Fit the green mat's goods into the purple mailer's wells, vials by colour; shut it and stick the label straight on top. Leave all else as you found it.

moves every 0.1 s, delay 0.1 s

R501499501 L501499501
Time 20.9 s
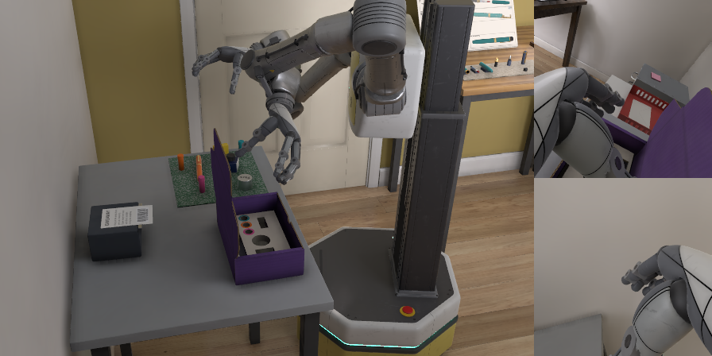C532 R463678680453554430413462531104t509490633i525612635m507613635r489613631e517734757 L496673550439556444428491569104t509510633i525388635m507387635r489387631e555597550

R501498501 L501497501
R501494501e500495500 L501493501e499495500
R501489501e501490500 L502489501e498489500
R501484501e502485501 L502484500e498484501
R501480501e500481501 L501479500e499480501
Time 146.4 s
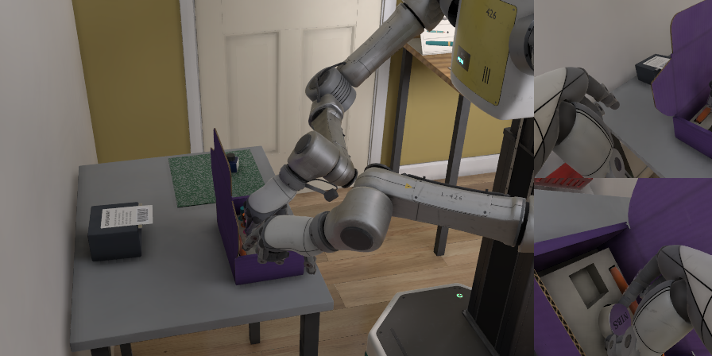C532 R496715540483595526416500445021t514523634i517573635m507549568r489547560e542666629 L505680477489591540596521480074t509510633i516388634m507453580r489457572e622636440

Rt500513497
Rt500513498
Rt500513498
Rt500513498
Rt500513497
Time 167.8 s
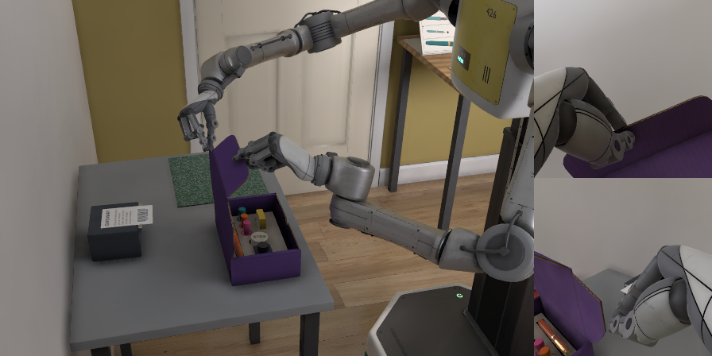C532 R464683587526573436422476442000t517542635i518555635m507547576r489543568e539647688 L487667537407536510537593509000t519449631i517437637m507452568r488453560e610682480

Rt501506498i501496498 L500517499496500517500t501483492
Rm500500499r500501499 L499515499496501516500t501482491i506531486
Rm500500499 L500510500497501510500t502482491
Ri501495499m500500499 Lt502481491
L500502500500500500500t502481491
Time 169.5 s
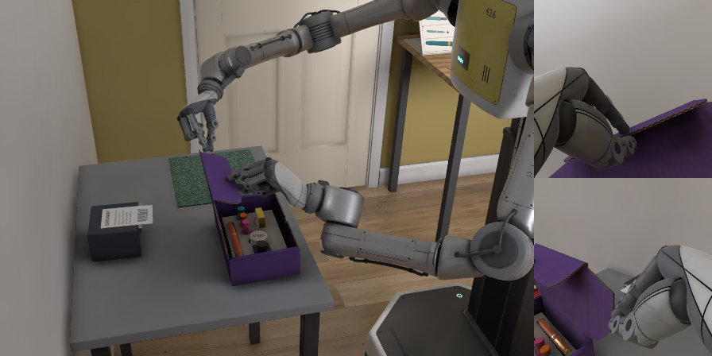C532 R464683587526573436422476442000t517542634i519554635m507547574r489545566e539647688 L483680536407536510537592508000t518455632i516429638m507452568r488453560e609683483

Rt501504499i500500499 L507494501502500489500t497517502i500499497m500501508r500501505
L519481503503500487500t498512502i500501497m500501505r501501506
Ri500501500m500500501 L527469504504499485500t499505501m500503505r501501505e508500493
Rr500500501 L529459505504499484500i500502499m500502504r500501505e491483476
L523467505502500487500i500501500r500502504e484480476
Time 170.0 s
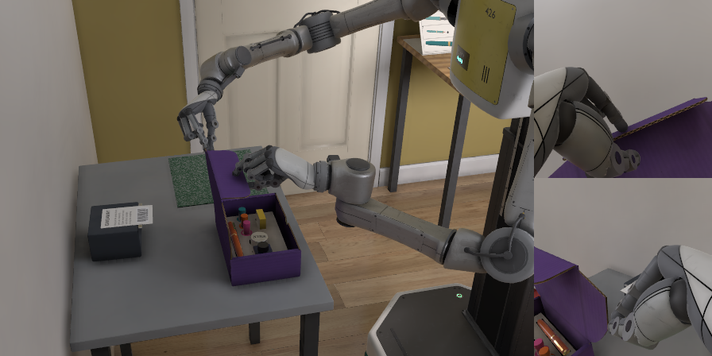C532 R464683587526572436422476442000t517541634i519553635m507547574r489545566e539647688 L489674538417554512556582513013t515470634i516428634m507454574r489455567e614686484

Rt501504498 L512484503i500501501e489489488
L504495501500500498500m499499502e495497498
L501498500
R502499500t501505499r500500499
Rm500500499 Lm500499501
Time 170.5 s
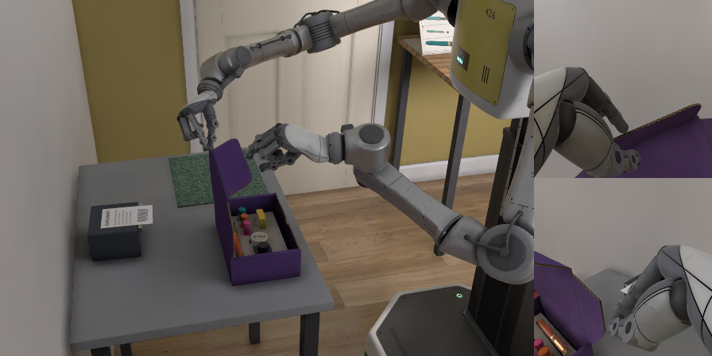C532 R463683587526573436422476442000t517541634i519553635m507547575r489545567e539647688 L496666539424564514565574514012t515470634i516429635m507455578r489457571e611681478

L505501494501501499500t501497500i500502500m500499502
L512505483502504496500t501495500i500504500
Rt501504498 L515511469504508493500m500499501
L514516457507511491500t500496500i500504500e529467452
L510519451508512489500t500496500i500504500
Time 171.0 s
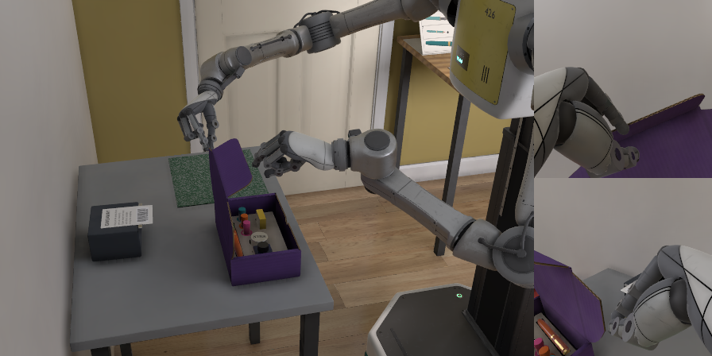C532 R464683587526572436422476442000t517541634i519553635m507547574r489545566e539647689 L499669533429568520570570512007t516465634i517432635m507454580r489457571e617677470

L503518451508513487500i501504500
Ri500502500 L495516454508513487500t501496500i501504500
Ri500502500 L488513456508513488500t501496500i501504500
Ri500502500 L484512459507513488500t501496500i500504500
Ri500502500 L480509462507513487500t501496500i500504500
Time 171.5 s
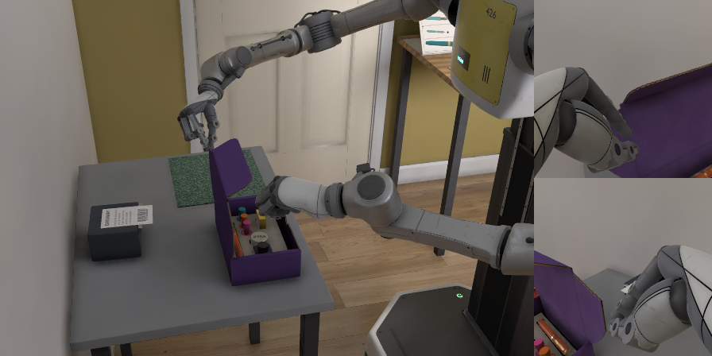C532 R464683587526573436422476442000t517541633i519553635m507547574r489545566e539647689 L499680507456576548587550501000t517459634i518438635m507453580r489457571e621646444

Rt501504499i500502500 L477507466508513487500t501496500i500504500
Ri500502500 L476504470507512488500i500505500e445442500
Ri500502500 L476502475506512489500t500497499i500504499
Ri500502500 L479500483506511490500t502484494i503517493m500500498r500499498
L482499492504509491500t502478491i504521490m500500496r500500497
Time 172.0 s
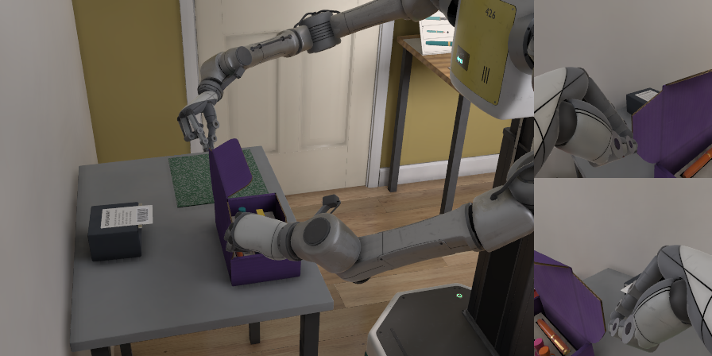C532 R464683586526573436422476442000t517540634i519553635m507547574r489545566e539647689 L489683492482575564594533488000t517456634i518443636m507453580r489457571e600622443

L487499500502507493500t501488496i502512496r500500497
L492498504501504496500t501497499i501502499m500500497r500500497
L497499504m500500497r500500497
L501499502500500500500t501498499m500500497r500500497
Lm500500497r500499498
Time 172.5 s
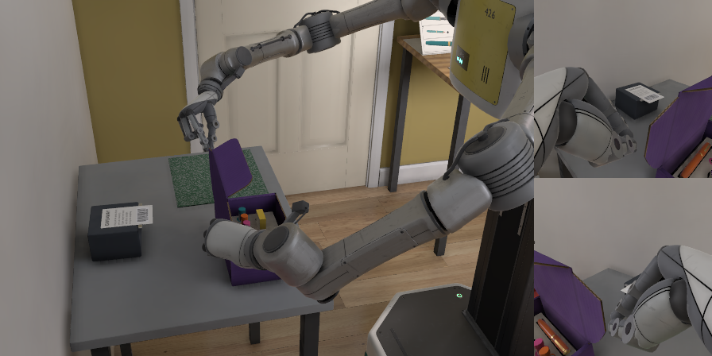C532 R464683587526573436422476442000t517540634i519553635m507547574r489545566e539647689 L482683490497572569595524479000t518455634i518442635m507453575r489456566e586618450

Rt501503499 Lm500500499
Ri500503500 L501500501i500503499r500499500
Ri500503500
R500499501i500503500 L501500502
hold
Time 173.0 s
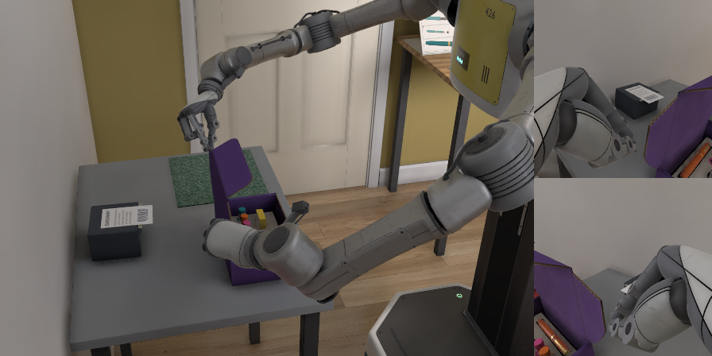C532 R464683587526573436422476442000t517540634i520553635m507547574r489545566e539647689 L482683490497572569595524479000t518456634i518443635m507453573r489455565e586618450

R501499501
Ri500502500 L501499501
hold
R501499500 L501499502
R501498494 L502499507
R501498488 L502498512
R502498487 L501498513
R503499489500501500500 L500499512
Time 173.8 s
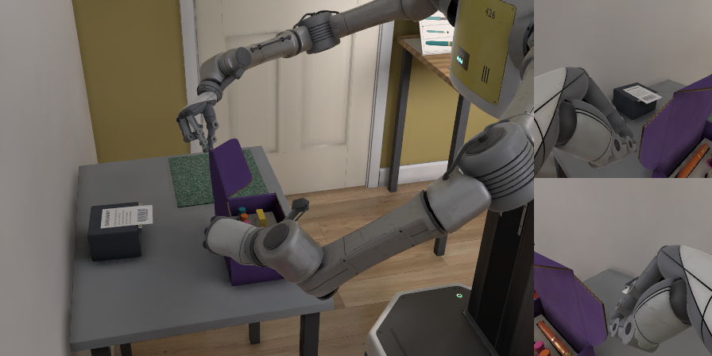C532 R463683584526573436422477442000t517540634i520553635m507547574r489545566e538647687 L483683493497572569595524479000t518456634i518443635m507453573r489455565e586618450

R505500494499505500500 L503499510501496500500
R508500498498508500500 L507499507502492500500
R511499501497509500500t501508498i500497498 L510499505503490501500
R513499500497510500500t502510498i501496498 L511499506503490501500t503484493i503516493m500500501r500500501
R514499499496512499500t502511497i501495497m500500501 L511500507503488501500t506470484i506529484m500499500r500500499
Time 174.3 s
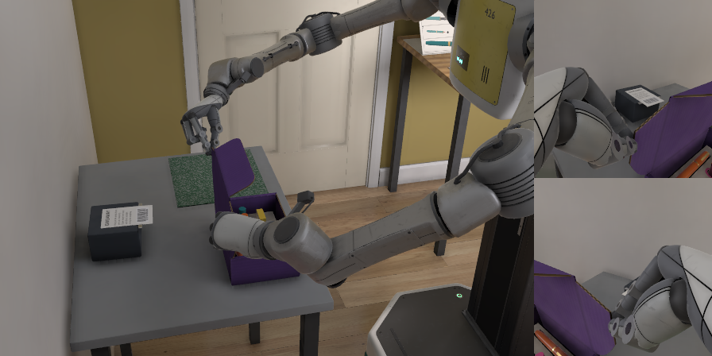C532 R465683581520571433417476450000t517541633i520551634m507547574r489545566e540648690 L484683497490571570596525489000t517456634i518443635m507453573r489455565e592620447

R516500497495513499500t503513496i501494497 L512500509504487501500t508464479i507535478m500499498r500499498
R519500494495515499500t503514496i501493497 L514500513505485501500m500500497r500499497
R521500493495517500500t503516495i500492496 L516500517506483502500t507466481m500500497r500499497
R522500492494519500500t503518495i500491496m500500499 L517500519505482502500m500500497
R522501490494518499500t504519494i500489495 L516499518505483501500t508465481i508533479r500499498
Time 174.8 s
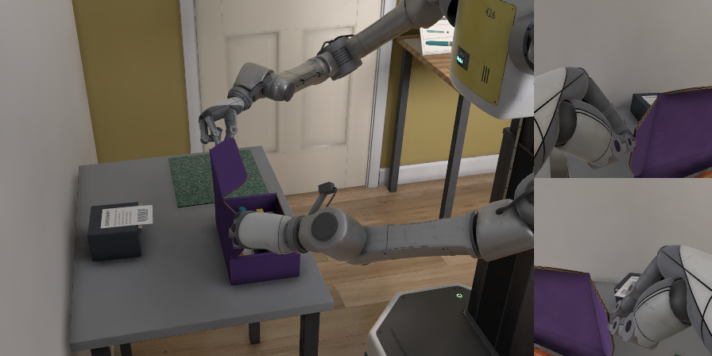C532 R474683580500566425406474477000t517541634i520549634m507547575r489545566e562676684 L491683502469565569595526519000t518453633i518446634m507452570r489454562e614644445

R519501485497511499500 L512499521503489501500t507468484i507531482m500499498
R515500480499503500500t503515495i500490495e509514479 L506499525501497501500t506473487i506527486
R507499477501495501500t501507498i497498499m500500501r500500501e488497491 L497498526499505500500t502478491i504523489m500500501r500501501
R498498477502490501500t501513497i498492497 L488497523498510500500t502481492i504521490m500501502r500501502
R493498480503489500500t502514496i500490496 L484497517497511500500t502479492i504522490m500501503r500501503
